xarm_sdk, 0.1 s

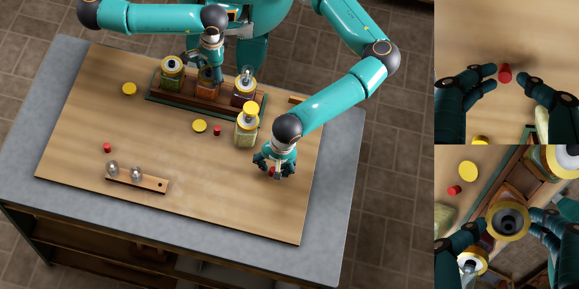R 377 21 150, -1 0 -100, -76 -65 1, 51, tips 0 -34 145, 12 35 146, -12 35 147. L 563 254 53, 0 0 -100, 8 -100 0, 25, tips 0 22 145, 12 -20 147, -12 -20 146. Base. Camera 1229 186 1479, -44 -6 -90, -25 97 6
right.set_servo_cartesian([376.8, 21.2, 149.9, 179.6, 0.3, -49.2])
right.set_gripper_position(347)
right.move_thumb(0.0, -33.6, 145.4)
right.move_index(11.5, 34.8, 146.4)
right.move_middle(-11.5, 35.1, 146.5)
left.set_servo_cartesian([562.9, 254.3, 52.6, 179.8, -0.1, 4.8])
left.set_gripper_position(167)
left.move_thumb(0.0, 21.6, 145.5)
left.move_index(11.5, -20.4, 147.0)
left.move_middle(-11.5, -20.1, 146.2)
base.move(0.0, 0.0, 0.0)

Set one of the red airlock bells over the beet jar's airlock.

right.set_servo_cartesian([377.7, 21.2, 149.9, 179.4, -0.2, -72.7])
right.set_gripper_position(241)
right.move_thumb(0.0, -13.6, 140.4)
right.move_index(11.5, 18.6, 143.3)
right.move_middle(-11.5, 18.9, 143.5)
left.set_servo_cartesian([562.9, 254.3, 52.7, 179.8, -0.1, 4.8])
left.move_thumb(0.0, 22.4, 144.9)
left.move_index(11.5, -20.2, 147.3)
left.move_middle(-11.5, -20.0, 146.2)
base.move(-0.3, 0.0, 0.0)
